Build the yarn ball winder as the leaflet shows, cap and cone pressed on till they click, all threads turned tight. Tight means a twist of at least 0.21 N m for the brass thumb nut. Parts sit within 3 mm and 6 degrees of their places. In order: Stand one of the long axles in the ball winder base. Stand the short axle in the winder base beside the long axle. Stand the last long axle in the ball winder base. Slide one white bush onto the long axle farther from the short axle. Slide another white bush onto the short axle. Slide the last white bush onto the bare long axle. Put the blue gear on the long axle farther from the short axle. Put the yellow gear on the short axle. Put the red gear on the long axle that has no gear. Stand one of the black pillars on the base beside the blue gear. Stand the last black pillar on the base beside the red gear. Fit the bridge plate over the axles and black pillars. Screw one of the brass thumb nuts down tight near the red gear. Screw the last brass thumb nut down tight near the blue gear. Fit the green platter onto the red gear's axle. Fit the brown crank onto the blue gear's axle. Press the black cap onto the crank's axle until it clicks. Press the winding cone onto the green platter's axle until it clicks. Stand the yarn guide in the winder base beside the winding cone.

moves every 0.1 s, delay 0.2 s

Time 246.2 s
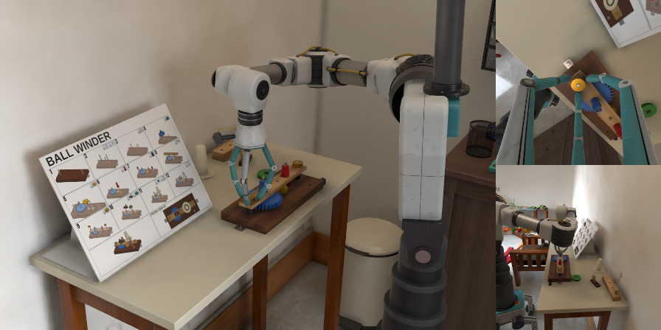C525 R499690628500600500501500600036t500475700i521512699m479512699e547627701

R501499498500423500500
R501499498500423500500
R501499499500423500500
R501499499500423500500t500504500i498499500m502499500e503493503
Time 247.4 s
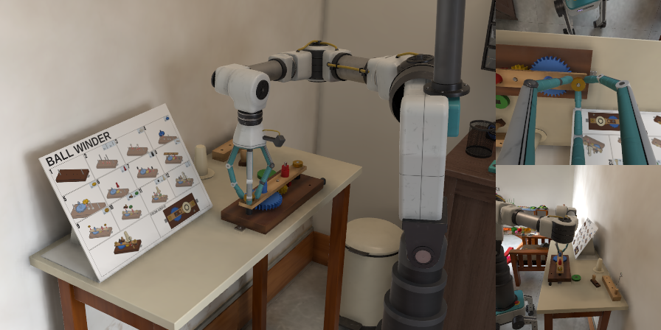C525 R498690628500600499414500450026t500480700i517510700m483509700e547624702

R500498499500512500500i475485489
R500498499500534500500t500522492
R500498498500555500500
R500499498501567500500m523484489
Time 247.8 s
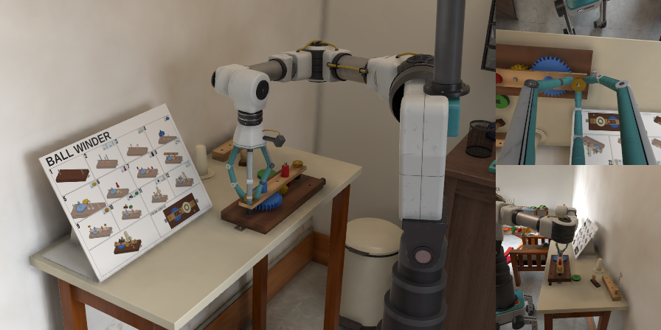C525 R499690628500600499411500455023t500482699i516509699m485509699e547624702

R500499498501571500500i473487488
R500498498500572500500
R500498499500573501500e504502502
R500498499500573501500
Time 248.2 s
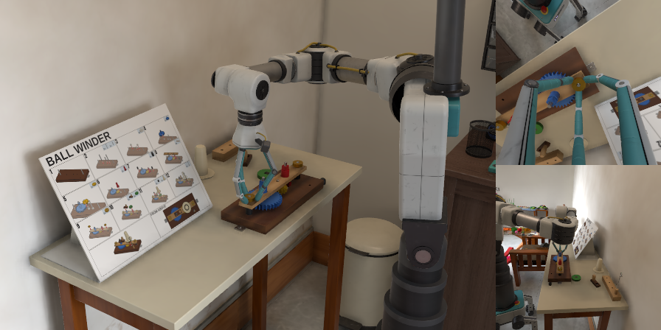C525 R499690628500600500403500526023t500482699i516509699m485509699e546626701

R500498499500573500500
R500499499500573500500
R500498499500573500500
R500498499500573500500
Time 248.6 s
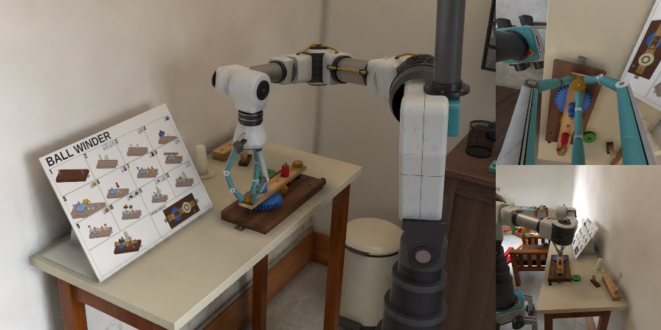C525 R499690627500600500454500589023t500482699i515509699m484509699e547627701

R500498499500572500500
R501498499500572500500e503503501
R501498499501573500500
R501498499501573500500
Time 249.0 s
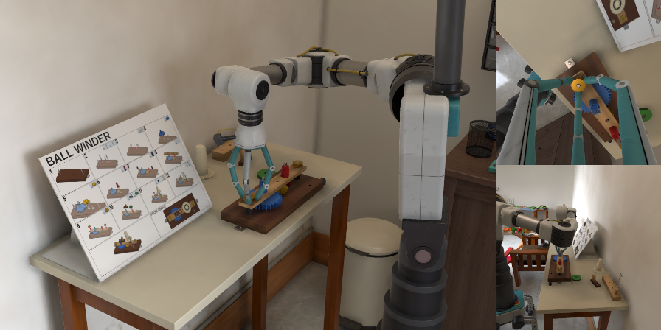C525 R498690627500600499534501594023t500483699i515510699m484509699e547629701

R501498499500573500500t500511497i487492495m513492495
R501498499500572500500t500499500i499500500m500500501
R501498499500560500500i501500500m499500500
R501499499500538500500t500499500i501501500m499500500
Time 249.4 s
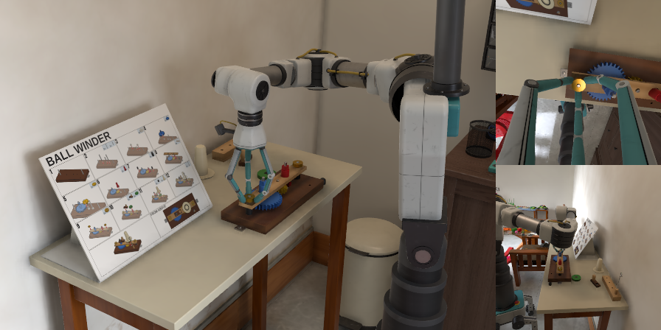C525 R498690627500600500592500539024t500482699i516510699m484510699e547631701

R501499499500518500500t500499499m498500499
R501499499t500498500i501502500
Rt500495500i503502500m496502500
Rm497502500
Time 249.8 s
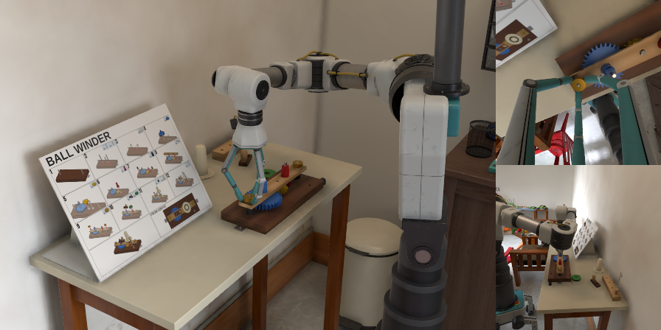C525 R499690628500600500600500496029t500480699i518511699m481511699e547632700

Rt500503500i498498500m502499500
Rt500504500m504498500
Rt500504500i496497500m504498500
Rt500504500i496497500m504498500
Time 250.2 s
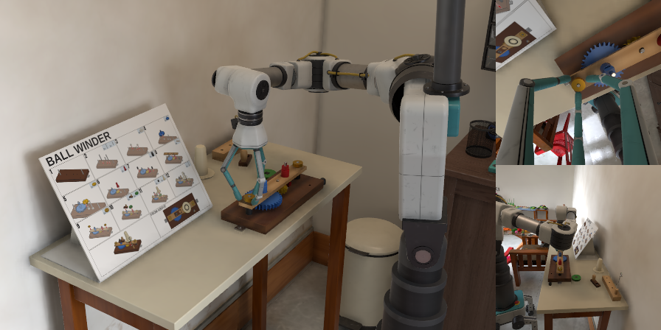C525 R499690628500600500600500496031t500479699i519511699m480511699e547632700

Rt500500501i500499500m501500500
Rt500512496i484491494m516491494
Rt500525490i468482485m531482485
Rt500534484i457476476m542475476
Rm541475477
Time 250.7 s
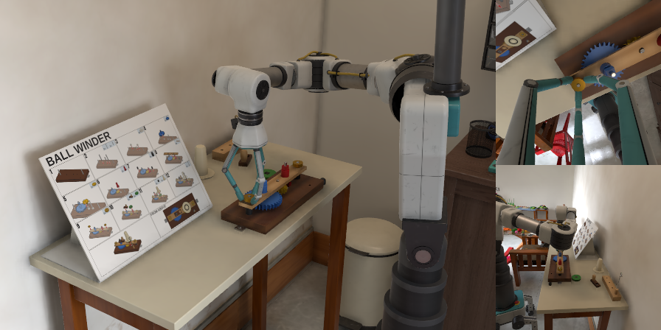C525 R498690628500600500600500496024t500482699i516509699m484510699e547632700

Rt500532487
R501498499500502500500t500531487
R501498499500510500500
R501498499500519500500
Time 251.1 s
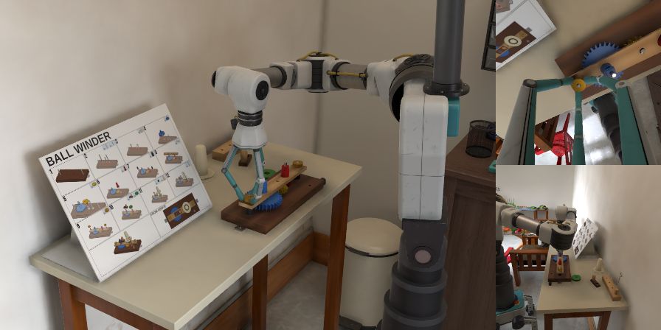C525 R498691628500600500600500495022t500483698i515509699m484510698e547632700

R501498499501526500500
R501498499501528500500e502499502
R501498499501521500500
hold
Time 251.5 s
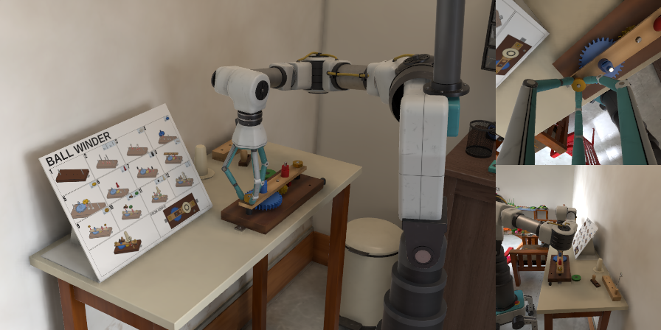C525 R498691628500600500596500471022t500483698i515509699m484510698e547632700

hold
hold
hold
R501498499500510501500
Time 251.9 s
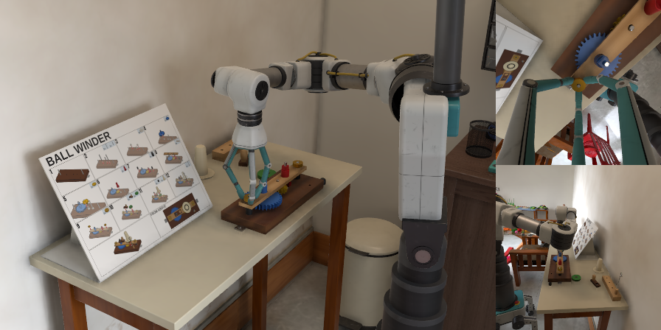C525 R498691628500600500592500462022t500483698i515509699m484510698e547632700

R502498499500520501500
R502498499500528501500
R501498499500528500500
R501498499500521500500
hold
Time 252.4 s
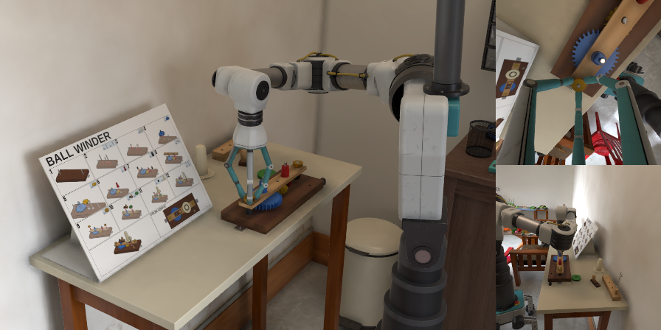C525 R498691628500600500582500443022t500483698i515509699m485510698e547633700

Ri457478476m540474477
hold
hold
hold
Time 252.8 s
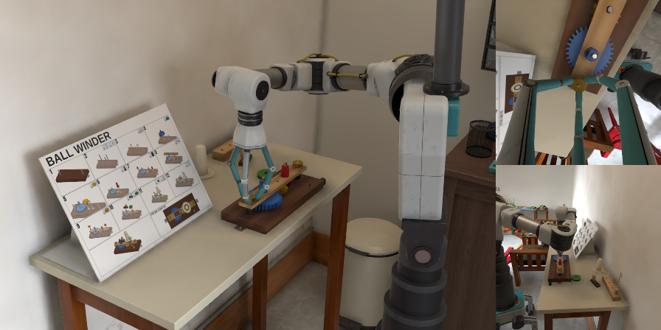C525 R498691628500600500574500432022t500483698i515509699m485510698e547633700

hold
hold
R501497499
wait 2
R502497499500510500500
R502497499500520500500
R502497498500528500500
